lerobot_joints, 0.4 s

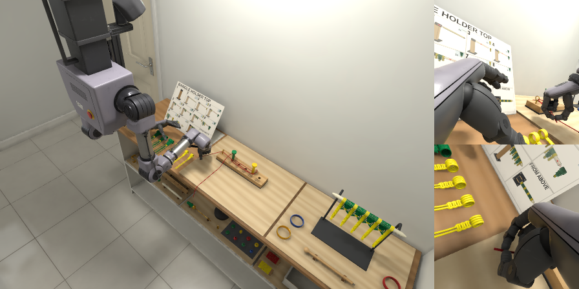R joints -8 7 110 22 -77 -32, 392 -258 840, -11 -8 -99, 82 56 -13, 0, tips 16 37 109, 21 50 110, 5 44 68, -12 41 60, -27 39 54. L joints -13 -5 97 89 -58 -44, 378 -13 897, 3 -93 -36, -86 16 -48, 96, tips 15 12 123, 26 -105 124, 5 -106 125, -16 -106 122, -40 -102 103. Torso joints 548. Base. Camera -446 -991 2012, 58 43 -69, 65 -76 7
{"right_j1.pos": -8.2, "right_j2.pos": 6.7, "right_j3.pos": 110.4, "right_j4.pos": 22.2, "right_j5.pos": -76.9, "right_j6.pos": -32.2, "right_grip.pos": 0, "right_thumb_x.pos": 15.9, "right_thumb_y.pos": 36.9, "right_thumb_z.pos": 108.8, "right_index_x.pos": 21.1, "right_index_y.pos": 50.3, "right_index_z.pos": 109.9, "right_middle_x.pos": 5.0, "right_middle_y.pos": 44.0, "right_middle_z.pos": 67.7, "right_ring_x.pos": -11.6, "right_ring_y.pos": 41.4, "right_ring_z.pos": 59.7, "right_little_x.pos": -27.4, "right_little_y.pos": 38.7, "right_little_z.pos": 54.2, "left_j1.pos": -13.1, "left_j2.pos": -4.9, "left_j3.pos": 97.1, "left_j4.pos": 89.2, "left_j5.pos": -57.8, "left_j6.pos": -44.2, "left_grip.pos": 100, "left_thumb_x.pos": 15.0, "left_thumb_y.pos": 12.0, "left_thumb_z.pos": 123.1, "left_index_x.pos": 25.9, "left_index_y.pos": -105.4, "left_index_z.pos": 124.4, "left_middle_x.pos": 5.0, "left_middle_y.pos": -106.2, "left_middle_z.pos": 125.3, "left_ring_x.pos": -16.1, "left_ring_y.pos": -106.3, "left_ring_z.pos": 121.7, "left_little_x.pos": -39.7, "left_little_y.pos": -102.0, "left_little_z.pos": 103.2, "t1.pos": 547.9, "forward.pos": 0.0, "left.pos": 0.0, "turn_left.pos": 0.0}

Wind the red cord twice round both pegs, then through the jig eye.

{"right_j1.pos": -20.5, "right_j2.pos": 15.6, "right_j3.pos": 115.6, "right_j4.pos": 39.4, "right_j5.pos": -68.2, "right_j6.pos": -45.5, "right_grip.pos": 1, "right_thumb_x.pos": 15.9, "right_thumb_y.pos": 41.5, "right_thumb_z.pos": 106.5, "right_index_x.pos": 21.1, "right_index_y.pos": 45.3, "right_index_z.pos": 106.8, "right_middle_x.pos": 5.0, "right_middle_y.pos": 44.0, "right_middle_z.pos": 65.8, "right_ring_x.pos": -11.5, "right_ring_y.pos": 42.4, "right_ring_z.pos": 57.7, "right_little_x.pos": -27.4, "right_little_y.pos": 39.8, "right_little_z.pos": 52.0, "left_j1.pos": -13.1, "left_j2.pos": -4.9, "left_j3.pos": 97.1, "left_j4.pos": 89.2, "left_j5.pos": -57.8, "left_j6.pos": -44.2, "left_grip.pos": 100, "left_thumb_x.pos": 15.0, "left_thumb_y.pos": 12.0, "left_thumb_z.pos": 123.1, "left_index_x.pos": 25.9, "left_index_y.pos": -105.4, "left_index_z.pos": 124.4, "left_middle_x.pos": 5.0, "left_middle_y.pos": -106.2, "left_middle_z.pos": 125.3, "left_ring_x.pos": -16.1, "left_ring_y.pos": -106.3, "left_ring_z.pos": 121.7, "left_little_x.pos": -39.7, "left_little_y.pos": -102.0, "left_little_z.pos": 103.2, "t1.pos": 548.0, "forward.pos": 0.0, "left.pos": 0.1, "turn_left.pos": 0.0}
